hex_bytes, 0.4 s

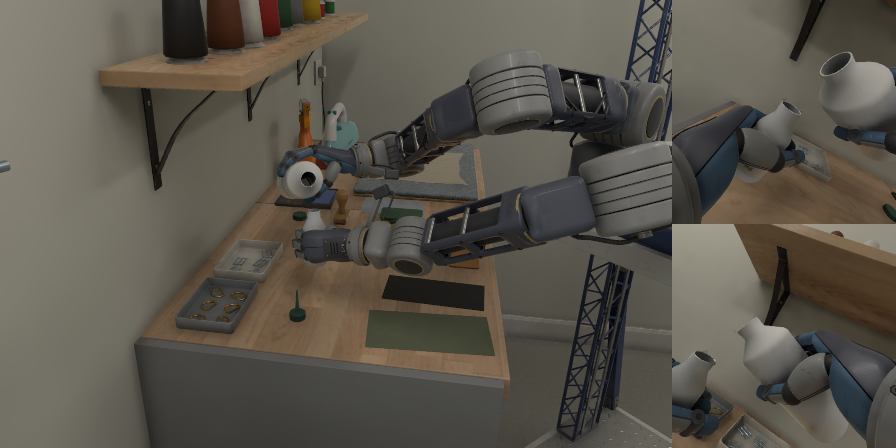R -68 353 982, -69 59 -42, -67 -74 6, 51, tips 14 8 104, 17 72 105, 3 72 105, -11 72 102. L -53 427 934, -40 25 88, 91 -1 42, 0, tips 14 -23 105, 17 -31 91, 4 -32 89, -9 -38 97. Camera 542, 0 40 92, 100 0 0

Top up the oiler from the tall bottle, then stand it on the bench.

71686C79F75E9CAAE08B78008008008008008008008008008008008007718798DC82D8967FAFFF800800800800800800800800800800800800
